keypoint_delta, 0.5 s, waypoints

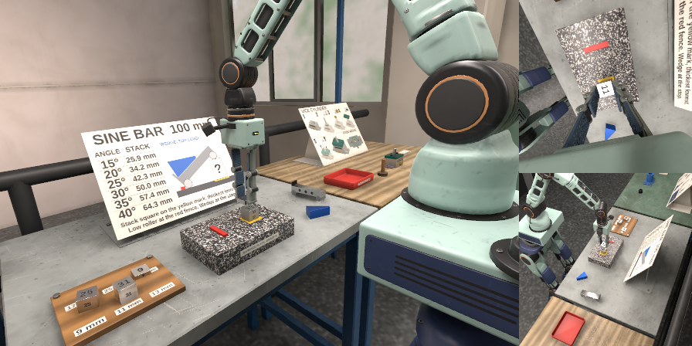R -47 250 675, -1 100 0, -67 0 74, 31. Base. Camera 375, -1 28 96, 100 5 0

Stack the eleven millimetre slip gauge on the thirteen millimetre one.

R509497510480500524522500478 B500500500
